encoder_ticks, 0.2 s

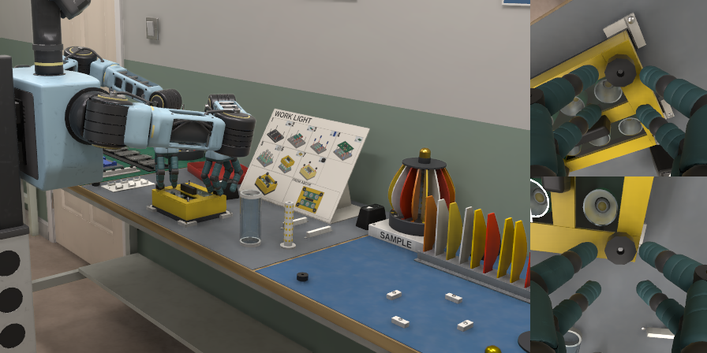R joints 80 18 -83 82 -100 92 -126, 502 -36 85, 0 0 -100, 99 15 0, 31, tips 19 -24 131, 19 23 131, -19 23 131, -19 -23 131. L joints 103 37 -110 112 -85 75 137, 419 108 85, 0 1 -100, 44 90 1, 31, tips 18 24 131, 19 -23 131, -19 -23 131, -19 23 131. Torso joints 652. Base. Camera -575 -1484 604, 62 74 -26, 77 -64 2
2959,2254,1106,2981,908,3100,617,31,19,-24,131,19,23,131,-19,23,131,-19,-23,131,3222,2466,793,3324,1082,2901,3603,31,18,24,131,19,-23,131,-19,-23,131,-19,23,131,652,0,0,2048

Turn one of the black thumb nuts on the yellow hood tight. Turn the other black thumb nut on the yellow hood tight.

2967,2238,1083,2947,912,3078,262,31,18,-23,131,19,24,131,-19,23,131,-19,-24,131,3228,2481,767,3328,1074,2878,3936,31,18,24,131,19,-23,131,-19,-23,131,-19,24,131,652,0,0,2048
